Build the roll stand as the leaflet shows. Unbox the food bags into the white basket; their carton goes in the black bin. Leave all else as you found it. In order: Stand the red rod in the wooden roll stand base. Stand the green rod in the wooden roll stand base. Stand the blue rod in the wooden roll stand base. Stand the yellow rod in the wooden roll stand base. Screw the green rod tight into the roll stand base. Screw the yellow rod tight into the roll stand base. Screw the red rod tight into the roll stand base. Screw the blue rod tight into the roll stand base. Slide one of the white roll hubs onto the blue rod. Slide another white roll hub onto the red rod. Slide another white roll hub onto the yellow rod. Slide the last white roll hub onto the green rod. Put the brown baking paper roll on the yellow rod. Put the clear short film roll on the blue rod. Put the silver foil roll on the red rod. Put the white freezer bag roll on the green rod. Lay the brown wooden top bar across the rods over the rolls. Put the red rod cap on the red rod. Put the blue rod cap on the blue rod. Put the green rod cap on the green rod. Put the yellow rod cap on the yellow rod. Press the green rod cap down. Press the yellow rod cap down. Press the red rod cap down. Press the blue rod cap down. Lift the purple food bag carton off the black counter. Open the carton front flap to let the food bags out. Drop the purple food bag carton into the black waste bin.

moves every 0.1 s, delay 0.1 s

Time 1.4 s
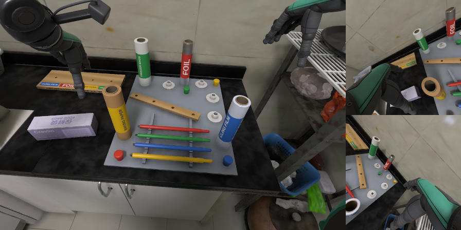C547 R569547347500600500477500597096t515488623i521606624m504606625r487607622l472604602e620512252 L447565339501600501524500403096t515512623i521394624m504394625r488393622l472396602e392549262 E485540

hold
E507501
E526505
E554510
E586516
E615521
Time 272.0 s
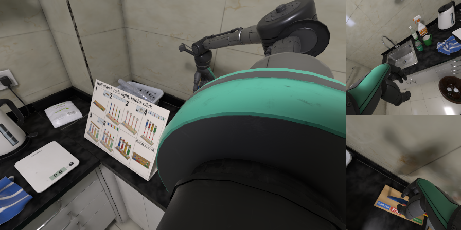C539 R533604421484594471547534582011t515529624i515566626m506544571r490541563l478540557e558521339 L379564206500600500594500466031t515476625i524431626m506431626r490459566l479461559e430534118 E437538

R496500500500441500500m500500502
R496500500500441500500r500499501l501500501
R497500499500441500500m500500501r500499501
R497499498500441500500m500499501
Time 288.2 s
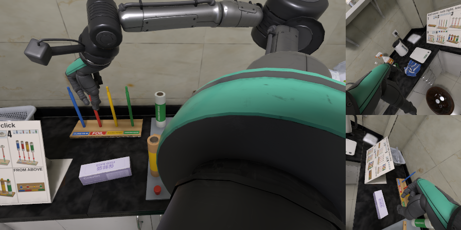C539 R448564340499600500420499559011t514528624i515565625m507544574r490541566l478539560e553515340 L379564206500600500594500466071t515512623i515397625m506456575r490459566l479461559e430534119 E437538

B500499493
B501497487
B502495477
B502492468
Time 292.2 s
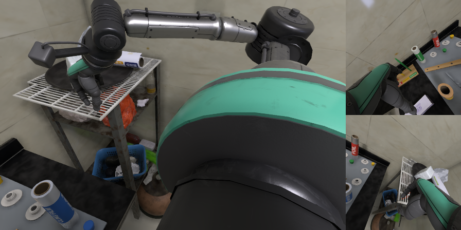C539 R450566339499600499420500559011t514528624i515565625m507544574r490541566l478539560e555524342 L381566205500600500594500466071t515512623i515397625m506456575r490459566l479461559e434529116 E437538

R501518500e500518499 L500517500e504509500
R501514500e501518499 L500514500e504510500
R501508500e500515499 L501508499e503509500
Re500509500
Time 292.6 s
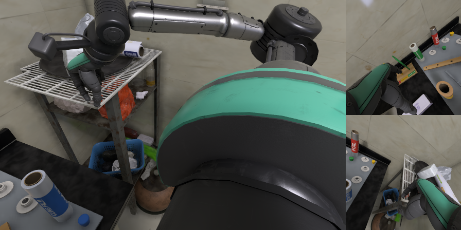C540 R453564337499600499420500559011t514528624i515565625m507544574r490541566l478539560e558522340 L384563203500600500594500465071t515512623i515397625m506456575r490459566l479461559e438524115 E437538

R501498500
hold
hold
hold
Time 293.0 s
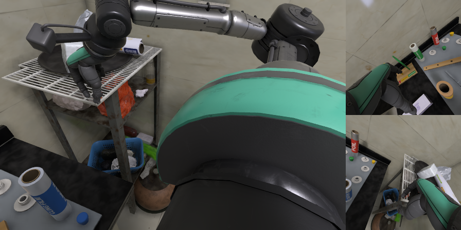C540 R454563337499600500420500559011t514528624i515565625m507544574r490541566l478539560e558522340 L384562203500600500594500465071t515512623i515397625m506456575r490459566l479461559e438524115 E437538

hold
E502500
E517498
E542495
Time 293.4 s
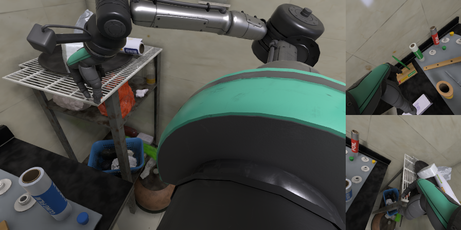C540 R455563338499600499420500560011t514528624i515565625m507544574r490541566l478539560e559523339 L384562205500600500593500464071t515512623i515397625m506456575r490459566l479461559e436524116 E438538

E574492
E605489
E632486
E652483
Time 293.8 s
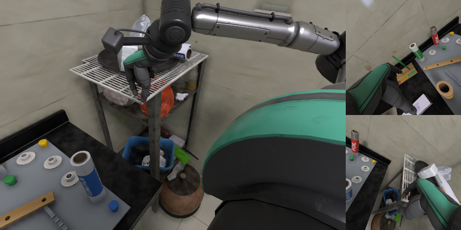C539 R497563345499600500447500585011t514528624i515565625m507544574r490541566l478539560e595523309 L383563247500600500574500433071t515512623i515397625m506456575r490459566l479461559e400524145 E459536

E665482
E669481
E664482
E651484
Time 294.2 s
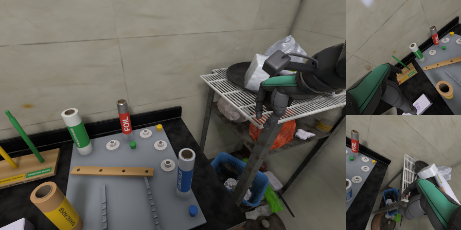C536 R572564318499600500513500599011t514528624i515565625m507544574r490541566l478539560e624524227 L421564314500600500515500401071t515512623i515397625m506456575r490459566l479461559e370526225 E498531

E629486
E601489
E568493
hold
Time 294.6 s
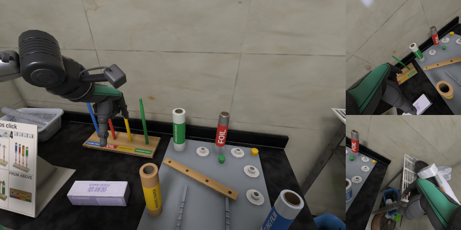C533 R605566273499600501557500582011t514528624i515565625m507544574r490541566l478539560e610525169 L470565339500600500468500405071t515512623i515397625m506456575r490459566l479461559e383527283 E526529

hold
hold
hold
hold
hold
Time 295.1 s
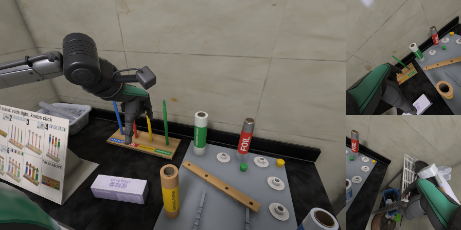C532 R608566267499600501562500578011t514528624i515565625m507544574r490541566l478539560e607525162 L476565340500600500462500407071t515512623i515397625m506456575r490459566l479461559e386527289 E529528

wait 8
L510499496500497499500t500491501i500505501
L518499493499493497500t500486501i500511500e518558537
R500500501 L523500492499491496500t500486501i500510500e530570543
L527500492499489496500t499488500i500506499
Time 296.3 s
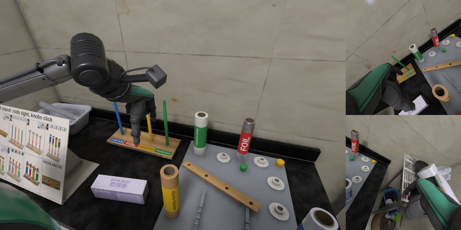C532 R608566267500600501562500578011t514528624i515565625m507544574r490541566l478539560e607525162 L482565338504600499470500405052t516499625i515409626m506456575r490459566l479461559e393545301 E529528

L535500489499486495500t500488500i500508500e551544542
L541501488499484494500t500488500i500511500e552524538
L543502490500483493500t500489500i500510500e549508532
L541504493500482493500t500497500i500510500e545500527
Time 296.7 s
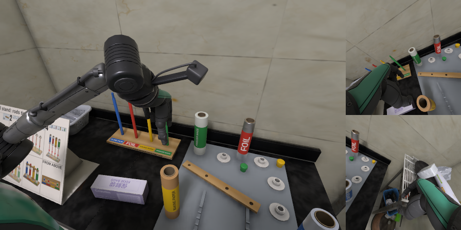C532 R608566267500600501562500578011t514528624i515565625m507544574r490541566l478539560e607526162 L500566333514599499494500400030t515483625i515421626m506456575r490459566l479461559e413557316 E529528

L538506496500482493500t500496499i500505499m500501499r500500499e541496522
L536508500501483492500t500502500i500502500m500501500e538495517
L535509504501483492500t500501500i500501500e534494513
L533512507502483492500t501492499i501510499m500500499r500500499l500500499e533493510
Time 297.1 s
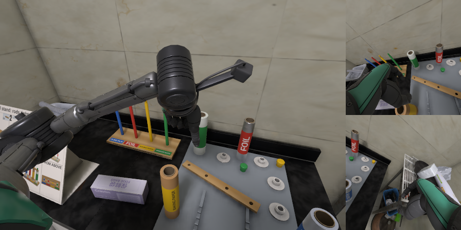C532 R608566267500600501562500578011t514528624i515565625m507544574r490541566l478539560e607526162 L514569333523597503516500401028t515483624i515425626m506457574r490459566l479461559e430555323 E529528

L531513509502482493500t500499500i500502500m500499500r500500501l500500501e530493509
L530517511502482493500t500495499i500504499r500501500l500500501e529495507
L529519515503482493500t499501500i499496500m500500501r500500501e528500505
L527521519504483493500e527506502
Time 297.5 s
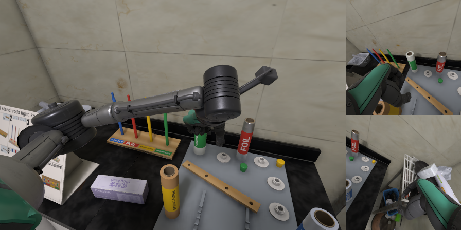C532 R608566267500600501562500578011t514528624i515565625m507544574r490541566l478539560e607526162 L528576339531594515543500410022t515479624i515428625m506456574r490460566l478461560e442553326 E529528

L525525521504483493500e526511500
L524527524504483493500
L522530527505482493500
L520533531505482494500
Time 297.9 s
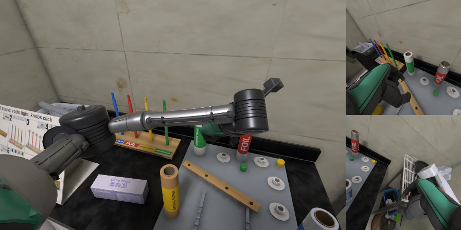C532 R608566267500600501562500578011t514528624i515565625m507544574r490541566l478539560e607526162 L537586348534590526562499421023t515480624i515426625m506457575r490460566l479461560e454558325 E529528

L519536533505483495500
L517538535506484495500
L515539535506485495500e527512491
L513540536506485496500e528510489
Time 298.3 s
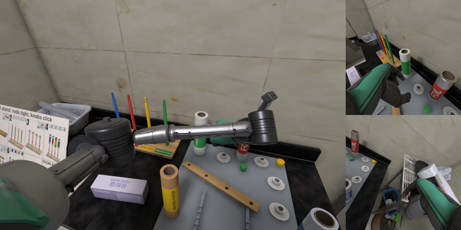C532 R608566267500600501562500578011t514528624i515565625m507544574r490541566l478539560e607526162 L545602362532586540578500438023t515480624i515426625m506457575r490460566l479461560e465564321 E529528

L511539536505486496500e531510487
L508538529504489497500e528511486
L504534519503493498500e520510488
L501528509
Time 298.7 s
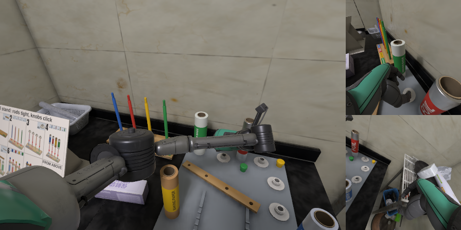C532 R608566267499600501562500578011t514528624i515565625m507544574r490541566l478539560e607526162 L548617374528582550587500451023t515480624i515426625m506457575r490460567l479461560e476568315 E529528

L500521503
L500514500
L500509500
L500505500
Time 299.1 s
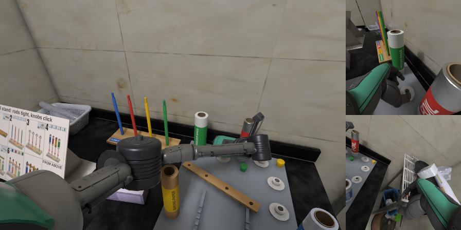C532 R608566267499600501562500578011t514528624i515565625m507544574r490541566l478539560e607526162 L549624375528582551588500452023t515480624i515426625m506457575r490460567l479461560e478570314 E529528

L500503500
hold
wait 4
L499499500
hold
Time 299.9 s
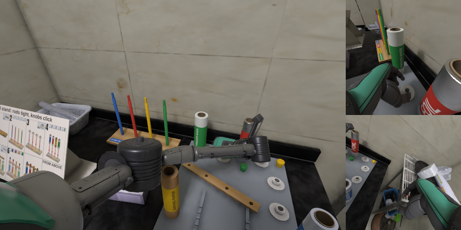C532 R608566267499600501562500578011t514528624i515565625m507544574r490541566l478539560e607526162 L549624375528582550587500452023t515480624i515426625m506457575r490460567l479461560e478571313 E529528

hold
hold
L501513504
L502525507
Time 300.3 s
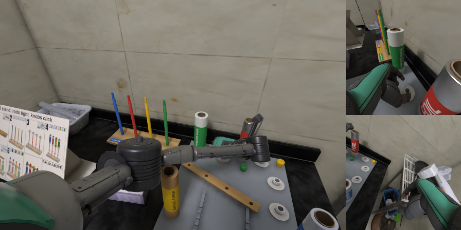C532 R608566267499600501562500578011t514528624i515565625m507544574r490541566l478539560e607526162 L549626376528582550587499451023t515480624i515426625m506457575r490460567l479461560e479571313 E529528

L502526505
L501518502
L500509500
L499503500
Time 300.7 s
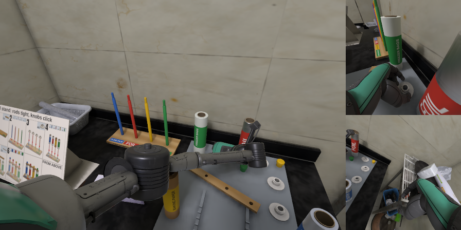C532 R608566267499600501562500578011t514528624i515565625m507544574r490541566l478539560e607526162 L549634377528582550587500452023t515480624i515426625m506457575r490460567l479461560e483573309 E529528

hold
hold
L500502500t500495500i500505500
L500503500t500490500i500510500
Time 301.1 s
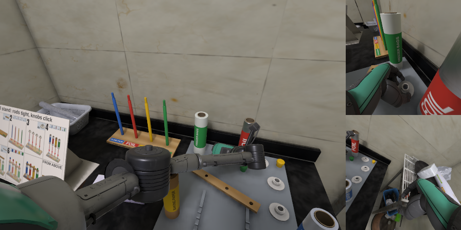C532 R608566267499600501562500578011t514528624i515565625m507544574r490541566l478539560e607526162 L549635377528582550587500452019t515477624i515429625m506457574r490460567l479461560e483573309 E529528

Lt500489500i500511500
Lt500499500i500501500r500500499
Lt501496499i501505499m500500498r500500498l500500498
Lt501494498i501507498m500500497r500500497l501500497
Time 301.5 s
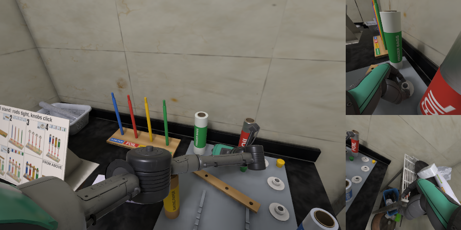C532 R608566267499600501562500578011t514528624i515565625m507544574r490541566l478539560e607526162 L549635377528582550587500452011t515471624i516435625m506457573r490460565l478461559e483574309 E529528

L500498500t501492498i501508498m500500497r500500497
L500490500m500500497r500500497l501499497
L500478500m500500497r500500497
L500463500t500493499m500500497r500500497l500500498e490486513
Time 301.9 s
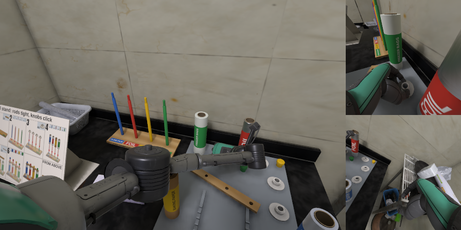C532 R608566267499600501562500578011t514528624i515565625m507544574r490541566l478539560e607526162 L549629377528582550587500451010t515471624i516436625m506456569r490460561l479460555e481573311 E529528

L500452500m500500497r500500497l500500498e489481515
L499445500e490479516
L499443500t501492498i501507498m500500497r500499497l500499498e492479513
L499441501e494478512
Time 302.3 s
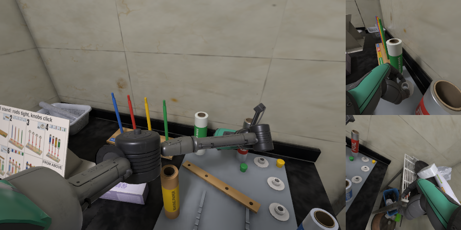C532 R608566267499600501562500578011t514528624i515565625m507544574r490541566l478539560e607526162 L549610377528582551587500452010t515471624i516436625m506456566r490460559l479459553e477565317 E529528

L497441502m500500497l500499498e495476511
L490445507
L482449514m500499498r500499499
L471458522
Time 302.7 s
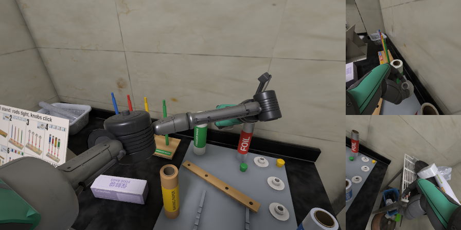C532 R608566267499600501562500578011t514528624i515565625m507544574r490541566l478539560e607526162 L544585381528582550587500451010t515470624i516436625m506456563r490458557l478459551e473555321 E529528

L462466527
L456475529500501500500r500499499e463488510
L454481530e461490508
L452485529500501500500e461493505
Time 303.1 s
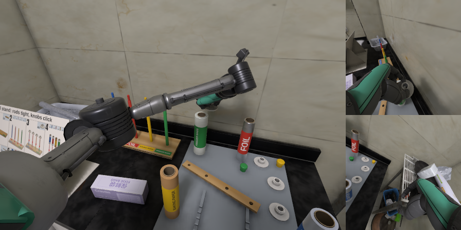C532 R608566267499600501562500578011t514528624i515565625m507544574r490541566l478539560e607526162 L529575392529581550587500451010t515470624i516436625m506455563r490458556l478458551e459551325 E529528

L450488528500501500500e461495503
L449487527500501500500
L449488525500501500500
L448488523500501500500
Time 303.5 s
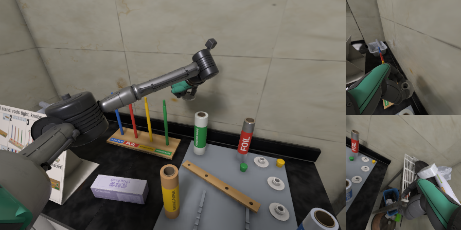C532 R608566267499600501562500578011t514528624i515565625m507544574r490541566l478539560e607526162 L506570405530582550586500449010t515470624i516436625m506455563r490457556l478458551e443549326 E529528

L447490521
L445492520500501500500e463494493
L445494519e463494490
L444495517500501500500e465495489
